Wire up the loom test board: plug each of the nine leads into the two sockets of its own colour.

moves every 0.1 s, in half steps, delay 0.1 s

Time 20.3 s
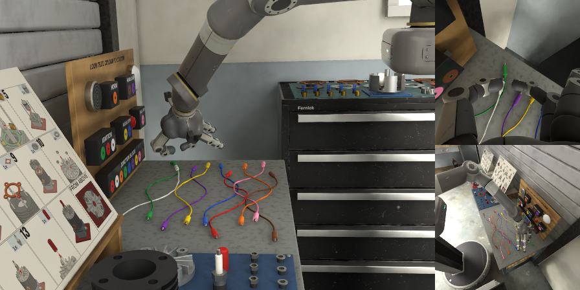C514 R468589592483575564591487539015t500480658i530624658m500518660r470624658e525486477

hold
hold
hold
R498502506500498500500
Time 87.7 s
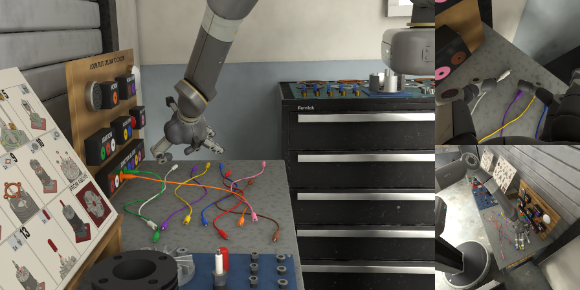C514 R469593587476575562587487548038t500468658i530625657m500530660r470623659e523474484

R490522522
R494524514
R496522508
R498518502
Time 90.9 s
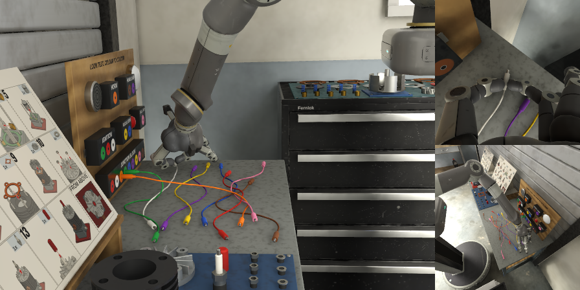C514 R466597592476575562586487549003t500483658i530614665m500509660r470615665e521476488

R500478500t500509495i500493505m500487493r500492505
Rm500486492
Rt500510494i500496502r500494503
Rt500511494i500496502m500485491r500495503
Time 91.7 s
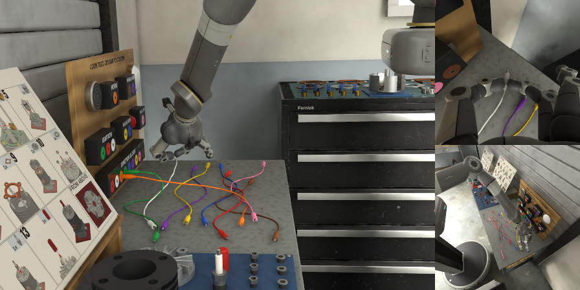C514 R466593592476575562587487549003t500483659i530602673m500509661r470601673e522474487

R510484492502508494500i500495502r500496502
R518482482506512488500
R524486468508516482500t500514492i500497501m500480487r500498501
R532490462510522480500t500514491i500499500m500479486r500499500
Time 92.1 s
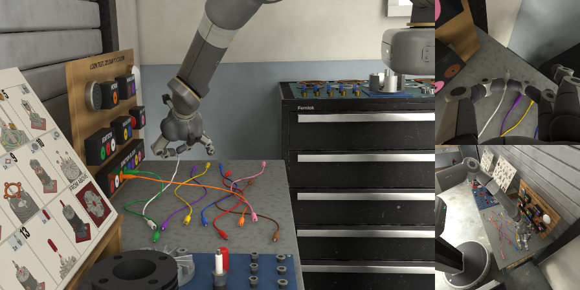C514 R469589589485574565588481543003t500483659i530596675m500509661r470596676e526484474

R545496455508534480500t500515491i500502500r500501499
R555498445506542484500t500515490i500504499m500478485r500504498
R559500441504548490500i500505498m500477484r500505498
R561502443502550496500t500516490i500505497r500506498
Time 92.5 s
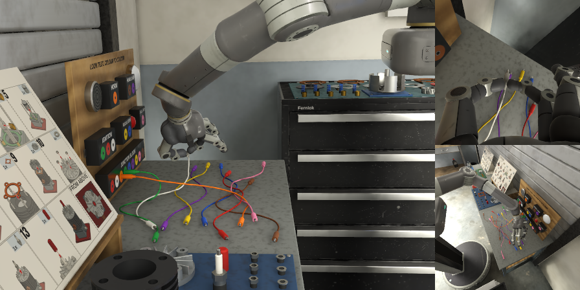C514 R480588578512572569593468517003t500483659i530598675m500509661r470597675e533498464

R557502449500544498500t500516489m500476483r500505498
R551504453500538500500t500517489i500503498
R543512461500532506500t500517488i500502499m500475482
R534520468500524514500
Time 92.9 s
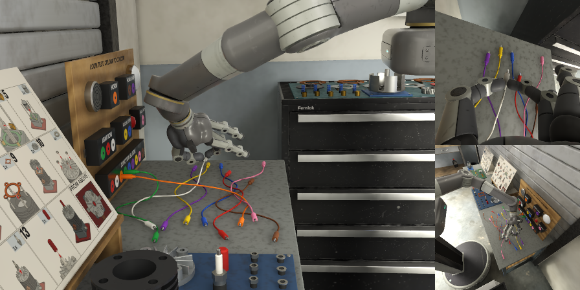C514 R492589566532571562594469487003t500483659i530603672m500509660r470603673e536500460

R526528476502518518500t500518488m500474481
R520536484504514518500
R512540492504508516500t500519487i500499501m500473480r500499500
R506536496504502514500
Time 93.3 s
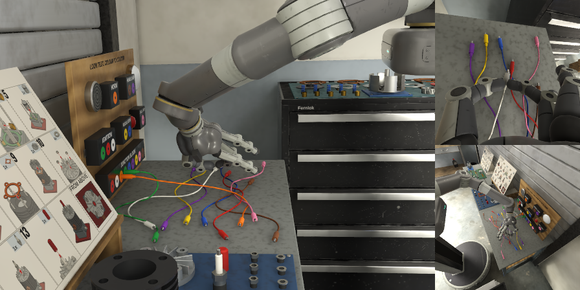C514 R498596562530574560595483474002t500483659i530604672m500509660r470603672e541505456

R504526498t500520486i500497502m500472479r500498501
R502516498t500516490m500478485r500498501
Rt500506497i500500499m500492496r500498501
Rt500499500i500502499m500501500r500498501
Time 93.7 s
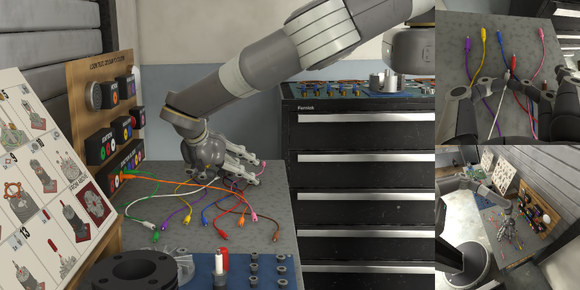C514 R498599562528574561596485475002t500483660i530601673m500509660r470604671e541506456

Rt500498500m500502500
Rt500496500m500504500
Rt500495500m500505500
Rt500495499i500510494m500509500r500506497
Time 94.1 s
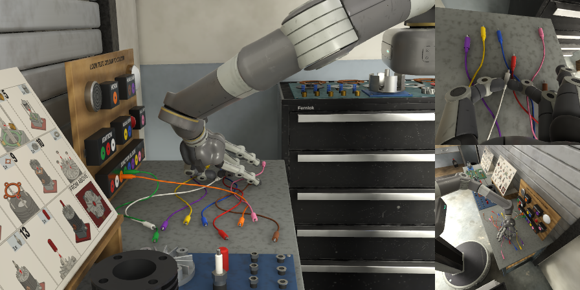C514 R498600562528574560595484475007t500481660i530604672m500511660r470604671e541506456

Rt500498499i500514490r500513492
Rt500500499i500514490m500505500r500515490
R500504500502500506500t500501499i500511492r500512491
Ri500508493r500512489
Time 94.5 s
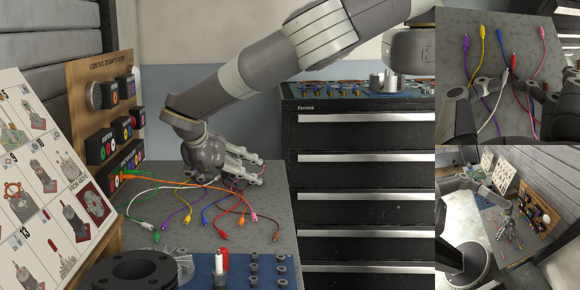C514 R498601561527575561596486474017t500478658i530617663m500518660r470618663e542507455

Rt500501500i500505495r500507494
Rt500501500i500503497r500503497
Rr500499501
hold
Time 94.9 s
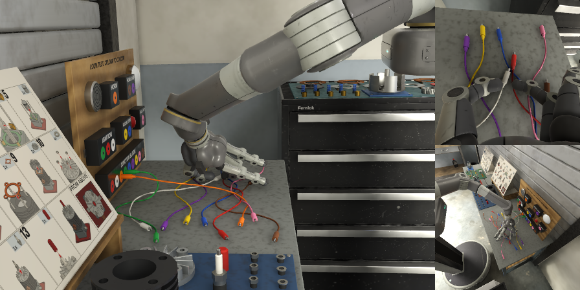C514 R498601561526575561596488474016t500479658i530620661m500519660r470626656e542507455

R500498500
R500492500i500505496
R500486500
R500478498
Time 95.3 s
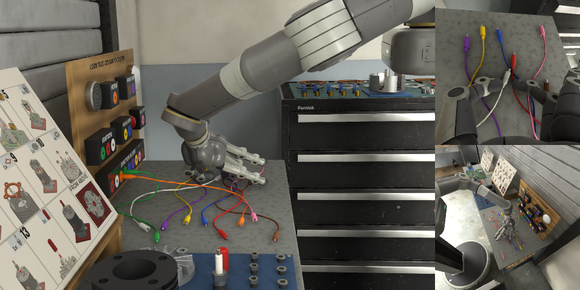C514 R498600561526575561596488474016t500479658i530623659m500519660r470625657e542506454

R498472496i500501499
R498472492
R498478490
R496482486
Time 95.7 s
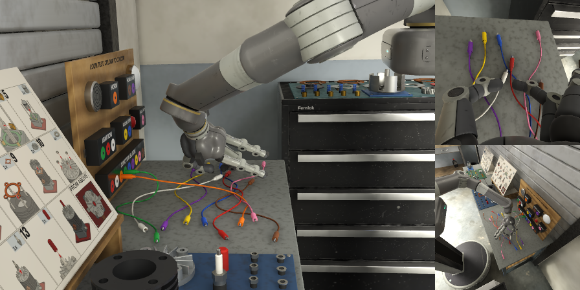C514 R498594560526575561596488474016t500479658i530625657m500519660r470625657e542502452

R494484482
R494488478
R494492476
R494496480
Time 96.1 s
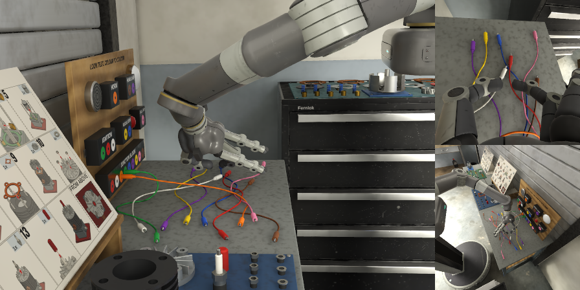C514 R496591556526575561596488474016t500479658i530625657m500519660r470625657e544500450

R494498486
R498500492
R500500498
hold
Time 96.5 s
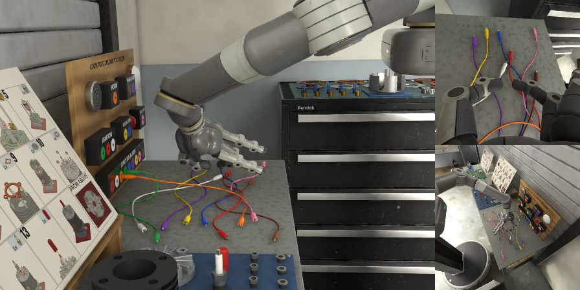C514 R496591553526575561596488474016t500479658i530625657m500519660r470625657e545500449

hold
hold
R500502506500504500500
R500504512500510500500
R502508522500518500500
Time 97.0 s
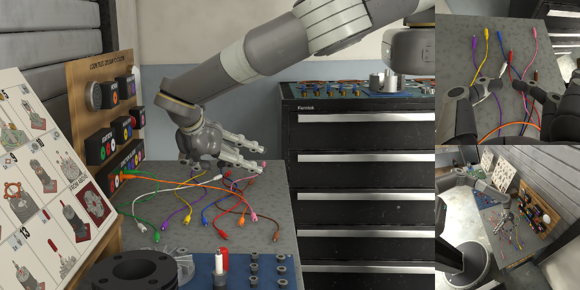C514 R496591554527575560595488472016t500479658i530625657m500519660r470625657e543501451

R504514528500526500500
R506516532500528500500
R504516530500526500500
R504516524500522500500
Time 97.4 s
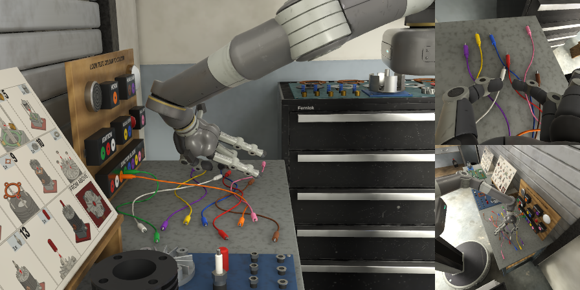C514 R497594560539575554588488455016t500479658i530625657m500519660r470624657e536504462

R502518518500518500500
R502520512498510500500
R502522508
R500518504
